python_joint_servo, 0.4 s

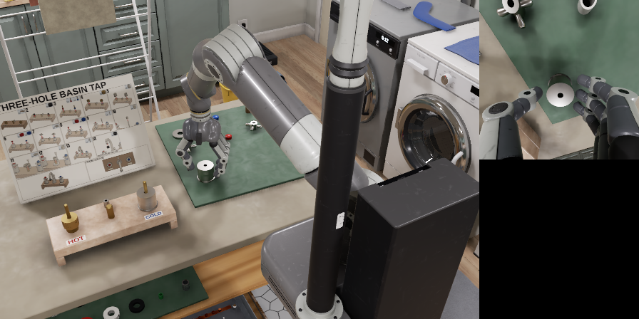R joints -33 45 -32 96 14 57 95, 633 100 60, 0 0 -100, -52 -85 0, 62, tips 0 -44 176, 30 41 178, 0 42 178, -30 41 178. Torso joints 814. Base. Camera -552 558 1054, 71 -35 -61, -45 -89 -2
arm.servo_j([-0.573, 0.777, -0.550, 1.668, 0.248, 0.991, 1.662])
arm.gripper.move(0.062)
arm.move_thumb(0.000, -0.044, 0.176)
arm.move_index(0.030, 0.041, 0.178)
arm.move_middle(0.000, 0.042, 0.178)
arm.move_ring(-0.030, 0.041, 0.178)
torso.move(0.814)
base.move(0.000, 0.000, 0.000)

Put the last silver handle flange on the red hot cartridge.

arm.servo_j([-0.571, 0.781, -0.546, 1.673, 0.257, 0.978, 1.662])
arm.gripper.move(0.052)
arm.move_thumb(0.000, -0.036, 0.176)
arm.move_index(0.030, 0.033, 0.178)
arm.move_middle(0.000, 0.034, 0.178)
arm.move_ring(-0.030, 0.033, 0.178)
